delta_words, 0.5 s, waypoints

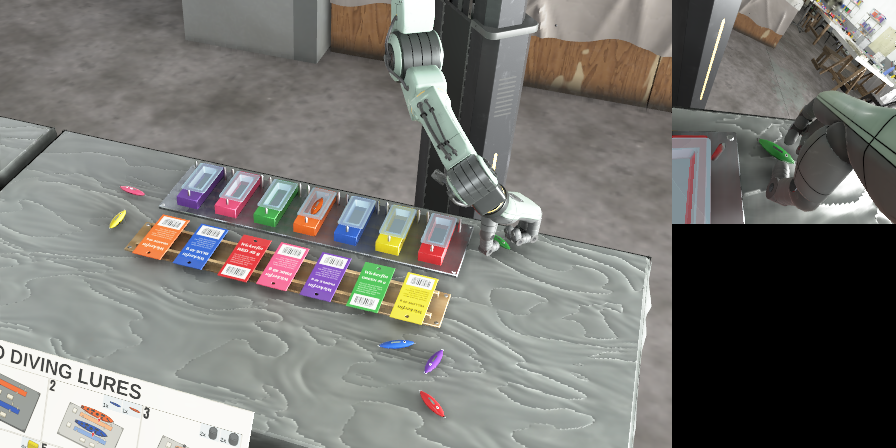R 354 1114 1346, 5 100 3, 82 -5 57, 16, tips 22 32 129, 23 81 131, 8 52 89, -14 48 79. Base. Camera 1113, 1 62 78, 100 -2 0

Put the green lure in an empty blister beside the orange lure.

R right 1 away 1 tipaway 0 close 9t500505500i501492500m500500500r500500500 B500500500
